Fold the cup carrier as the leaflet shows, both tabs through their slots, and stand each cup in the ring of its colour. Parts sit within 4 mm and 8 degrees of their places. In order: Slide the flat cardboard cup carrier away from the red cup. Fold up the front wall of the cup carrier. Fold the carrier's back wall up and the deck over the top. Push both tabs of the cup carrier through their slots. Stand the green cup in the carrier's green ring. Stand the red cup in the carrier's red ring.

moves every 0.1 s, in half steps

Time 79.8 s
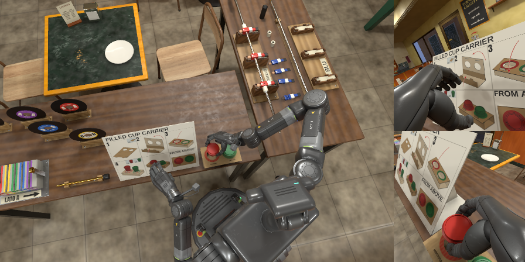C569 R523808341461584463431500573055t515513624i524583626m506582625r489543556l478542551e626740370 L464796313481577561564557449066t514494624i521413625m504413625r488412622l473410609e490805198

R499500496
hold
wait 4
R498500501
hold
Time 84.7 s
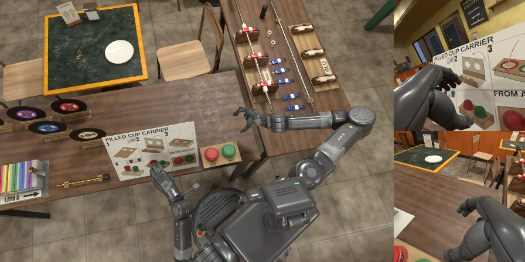C569 R555795372448584485473500596078t515500625i524593626m506593625r490540566l479539559e662733347 L464796313481577562564557449066t514494624i521413625m504413625r488412622l473410609e490805198

done
